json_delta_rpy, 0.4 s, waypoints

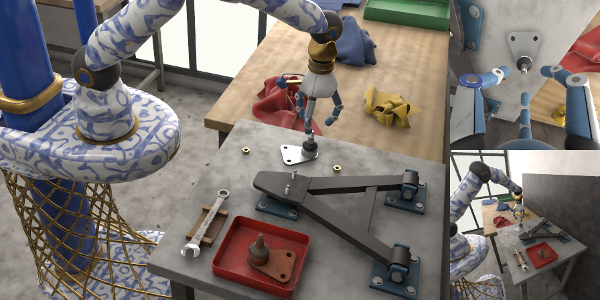R 551 186 110, 1 0 -100, 10 100 0, 60, tips 0 -38 147, 33 19 146, -33 19 147. Base. Camera 692 -812 801, -28 73 -62, 93 36 0

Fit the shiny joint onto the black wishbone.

{"arm": {"position": {"x": 0.7, "y": -2.8, "z": -80.4}, "rotation": {"roll": 0.0, "pitch": 0.0, "yaw": -0.2}, "thumb": {"thumb_x": 0.0, "thumb_y": -0.5, "thumb_z": 0.2}, "index": {"index_x": 0.1, "index_y": 0.0, "index_z": -0.1}, "middle": {"middle_x": -0.1, "middle_y": 0.0, "middle_z": 0.1}}}
